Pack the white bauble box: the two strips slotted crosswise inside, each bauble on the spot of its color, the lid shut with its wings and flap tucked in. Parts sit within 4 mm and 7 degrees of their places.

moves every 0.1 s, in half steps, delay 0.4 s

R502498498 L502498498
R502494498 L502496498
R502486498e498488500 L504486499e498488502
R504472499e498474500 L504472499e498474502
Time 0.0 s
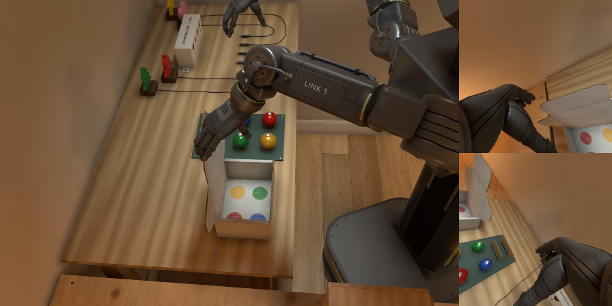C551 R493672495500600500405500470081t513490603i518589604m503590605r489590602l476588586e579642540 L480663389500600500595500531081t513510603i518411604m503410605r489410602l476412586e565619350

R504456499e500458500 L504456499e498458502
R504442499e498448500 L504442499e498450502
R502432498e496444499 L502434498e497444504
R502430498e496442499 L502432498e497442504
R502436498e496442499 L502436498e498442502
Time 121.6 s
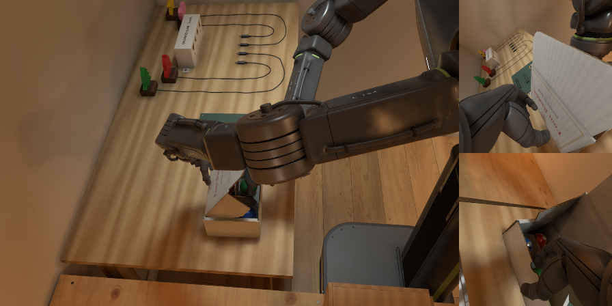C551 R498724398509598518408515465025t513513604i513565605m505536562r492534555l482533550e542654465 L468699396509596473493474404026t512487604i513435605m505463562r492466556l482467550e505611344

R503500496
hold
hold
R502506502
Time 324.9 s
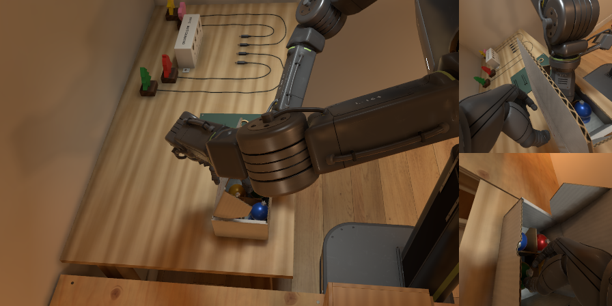C551 R493729407498597526425516435012t513522605i512557605m505537562r492534555l482533550e539649472 L473698395509596474495474404026t512487604i512434605m505463562r492466556l482467550e506608338

R502496500507496491500
R502496498510494485500
R502496498512492484500
R500496498515492482500
R502494498515494482500
R502494498512494485500
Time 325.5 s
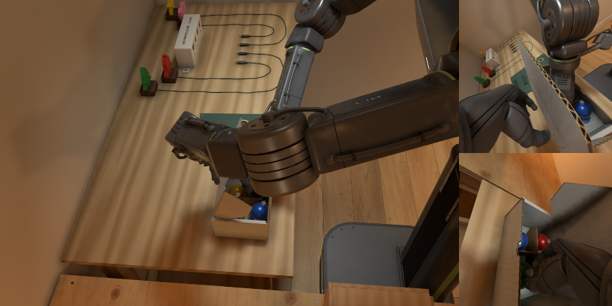C551 R494729407503596529428522434012t513522605i512557605m505537562r492534555l482533550e538648471 L473698395509596473495474404026t512487604i512434605m505463562r492466556l482467550e506608338

R504494501508496489500
R506498503
R505498505
R505498505
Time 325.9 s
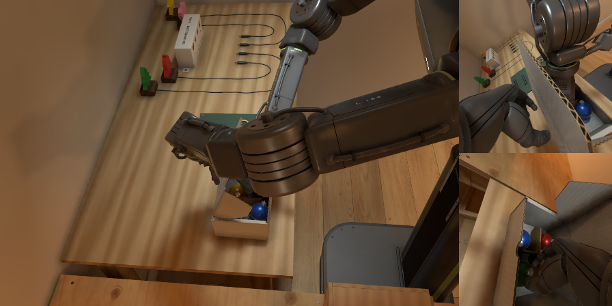C551 R494729407510593536432532434012t513522605i512557605m505537562r492534555l482533550e535646467 L473698395509596474495474404026t512487604i512434605m505463562r492466556l482467550e506608338

R505498507
R507498507
R507498507
hold
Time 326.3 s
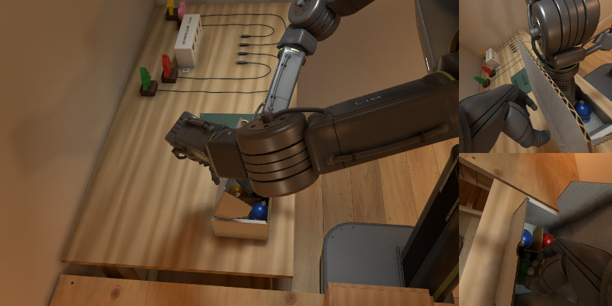C551 R494728407512592537434535434012t513522605i512557605m505537562r492534555l482533550e534646467 L473698395509596474495474404026t512487604i512434605m505463562r492466556l482467550e506608338

R505496505
R505496505
R505496505
hold
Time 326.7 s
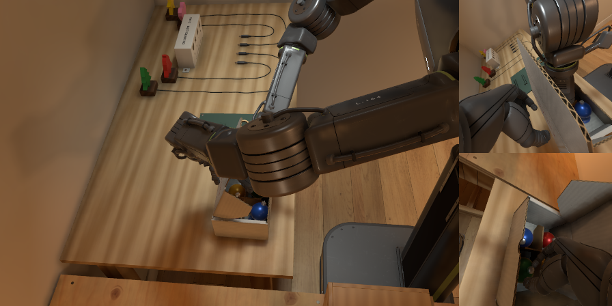C551 R495728408512592537434535434012t513522605i512557605m505537562r492534555l482533550e535646468 L473698395509596474495474404026t512487604i512434605m505463562r492466556l482467550e506608338

R504498503
hold
hold
R504498503
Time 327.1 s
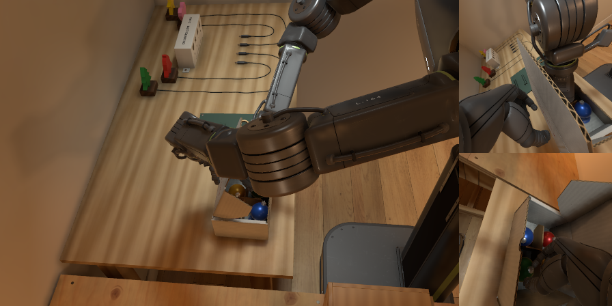C551 R495728409512592537434535434012t513522605i512557605m505537562r492534555l482533550e535646469 L473698395509596474495474404026t512487604i512434605m505463562r492466556l482467550e506608338

R503498504502500500500
R505498505
hold
R504498503
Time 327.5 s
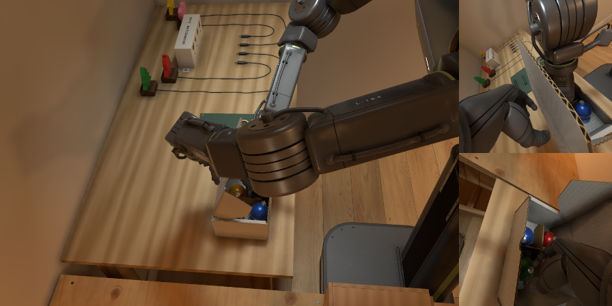C551 R495728409512592537434535434012t513522605i512557605m505537562r492534555l482533550e535646469 L473698395509596474495474404026t512487604i512434605m505463562r492466556l482467550e506608338

hold
R502494500
R500492498
R497490496502498502500
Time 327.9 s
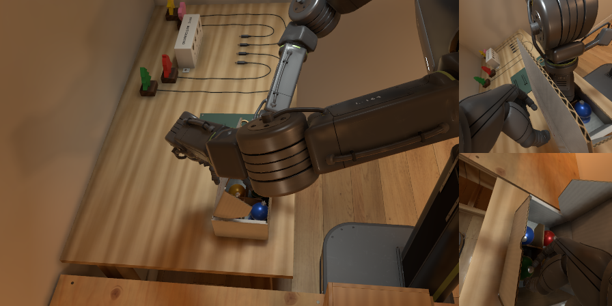C551 R496728409512592538434536434012t513522605i512557605m505537562r492534555l482533550e535646469 L473698395509596474495474404026t512487604i512434605m505463562r492466556l482467550e506608338

R493490493503494506500
R489492490506488513500
R485492488509482519500
R484494486511480524500
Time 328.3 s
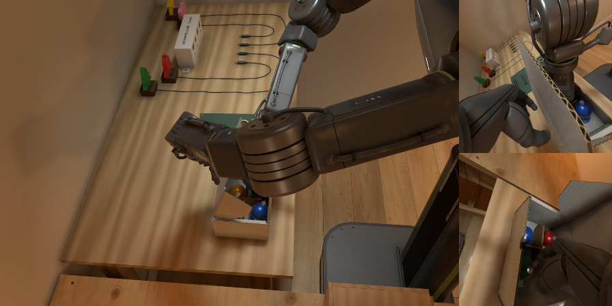C551 R496727409512592538434536434012t513522605i512557605m505537562r492534555l482533550e534645469 L473698395509596474495474404026t512487604i512434605m505463562r492466556l482467550e506608338

R484494484513478524500
R486496486513478524500e491492479
R488496486513476524500
R489496490511476524500
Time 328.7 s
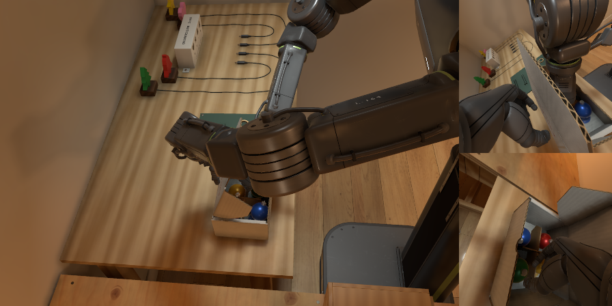C551 R492726407498590543437533430012t513522605i512557605m505537562r492534555l482533550e534645467 L473698395509596474495474404026t512487604i512434605m505463562r492466556l482467550e506608338

R491498495513476522500
R489502494513478522500
R487504494515480522500
R485506494513484520500
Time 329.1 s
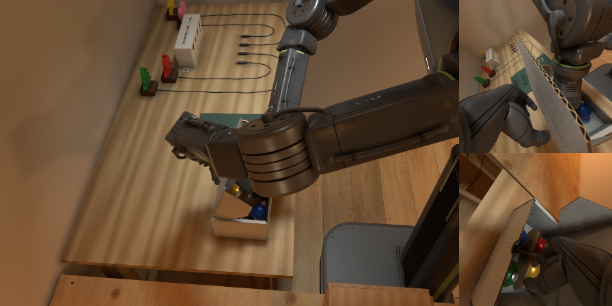C551 R490725405483586548442531425012t513522605i512557605m505537562r492534555l482533550e532644464 L473698395509596474495474404026t512487604i512434605m505463562r492466556l482467550e506608338

R484504496514488516500
R490502497509492511500
hold
hold
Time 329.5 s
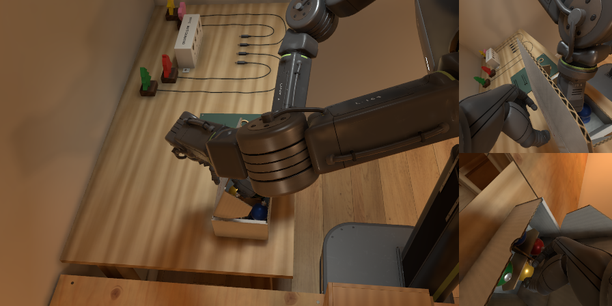C551 R487726405468579552447530421012t513522605i512557605m505537562r492534555l482533550e533644462 L473698395509596474495474404026t512487604i512434605m505463562r492466556l482467550e506608338

hold
hold
hold
R502502500
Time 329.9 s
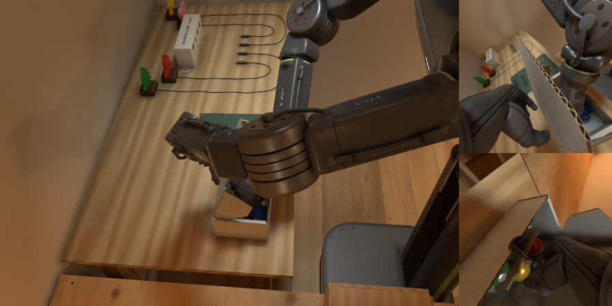C551 R485726404462576554448531420012t513522605i512557605m505537562r492534555l482533550e533645460 L473698395509596474495474404026t512487604i512434605m505463562r492466556l482467550e506608338

R502506502
R502508502
R502510502
R502508500
R502506500
R502504502
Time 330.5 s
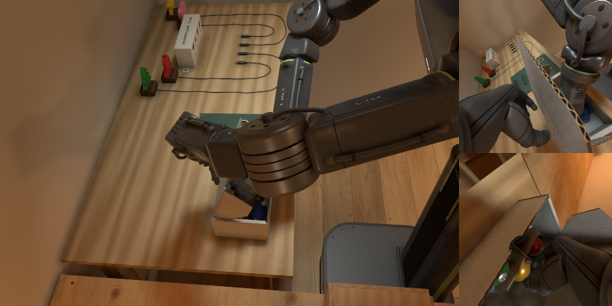C551 R485727404462576554448531420012t513522605i512557605m505537562r492534555l482533550e533645459 L473698395509596474495474404026t512487604i512434605m505463562r492466556l482467550e506608338

R499500504
R499498506
R499498508
R501498508
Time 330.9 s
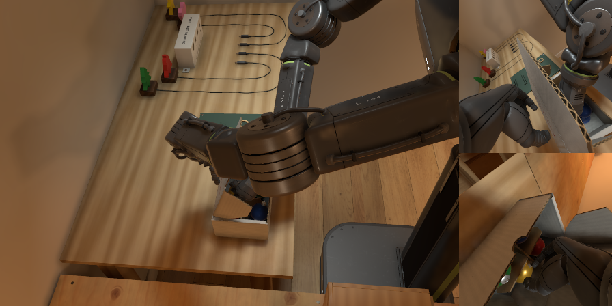C551 R485728404462576554448531420012t513522605i512557605m505537562r492534555l482533550e533646459 L473698395509596474495474404026t512487604i512434605m505463562r492466556l482467550e506608338

hold
R501496506
R501496506
R501496508
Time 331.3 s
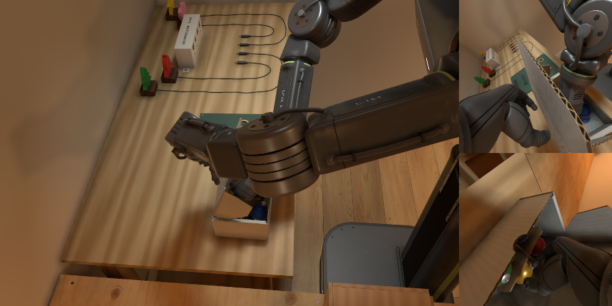C551 R484728405462576554448531420012t513522605i512557605m505537562r492534555l482533550e533646459 L473698395509596474495474404026t512487604i512434605m505463562r492466556l482467550e506608338

hold
R501496508
R499496506
R499496506
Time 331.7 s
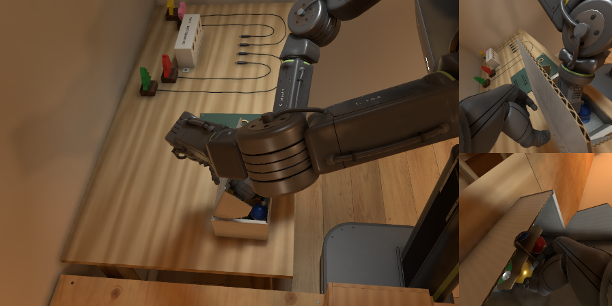C551 R484728406462576553448531420012t513522605i512557605m505537562r492534555l482533550e533645460 L473698395509596474495474404026t512487604i512434605m505463562r492466556l482467550e506608338

R499498506
R501498506
R501498506
hold
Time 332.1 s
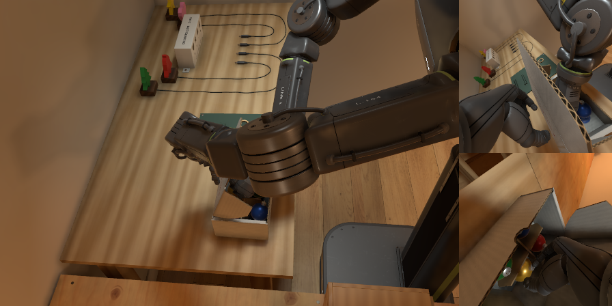C551 R484728407462576553448531420012t513522605i512557605m505537562r492534555l482533550e533645461 L473698395509596474495474404026t512487604i512434605m505463562r492466556l482467550e506608338

hold
R502498502
hold
hold
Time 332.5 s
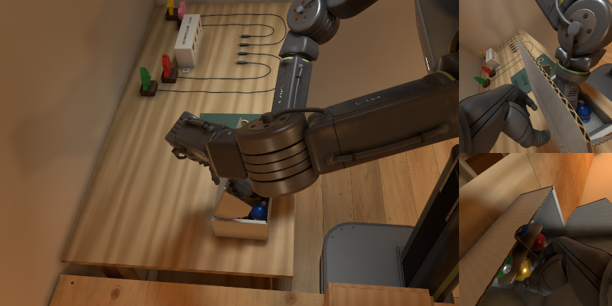C551 R484728408462576554448531420012t513522605i512557605m505537562r492534555l482533550e533645462 L473698395509596474495474404026t512487604i512434605m505463562r492466556l482467550e506608338

R502498500496500499500
R500500500492500501500
R500502500490500503500
R500502500488500502500
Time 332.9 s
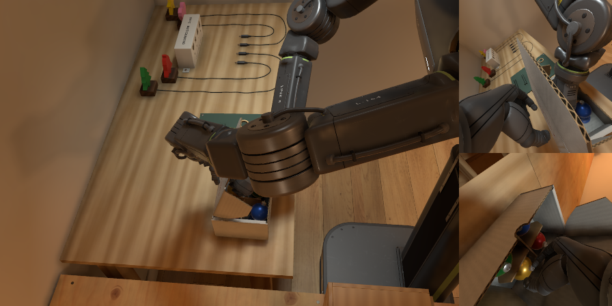C551 R484727408462576553448531420012t513522605i512557605m505537562r492534555l482533550e533645462 L473698395509596474495474404026t512487604i512434605m505463562r492466556l482467550e506608338

R502502500
R502504498494498501500
R500504500
R500504502
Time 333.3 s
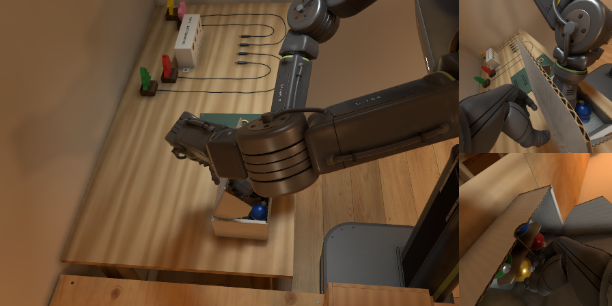C551 R483728408462578550448527419012t513522605i512557605m505537562r492534555l482533550e534645463 L473698395509596474495474404026t512487604i512434605m505463562r492466556l482467550e506608338

hold
R501500504502498502500
R501500506
R501498506
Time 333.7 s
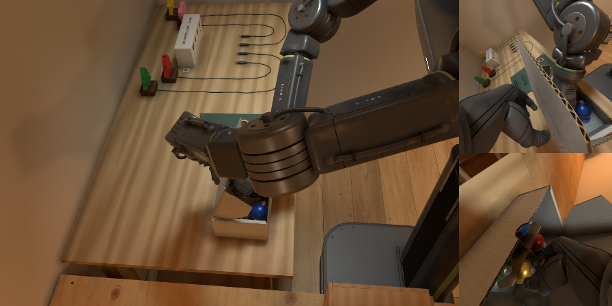C551 R483729407461579548448524418012t513522605i512557605m505537562r492534555l482533550e534646464 L473698395509596474495474404026t512487604i512434605m505463562r492466556l482467550e506608338

R501498506
R501498506502500500500
R501498508
R501498508502498500500
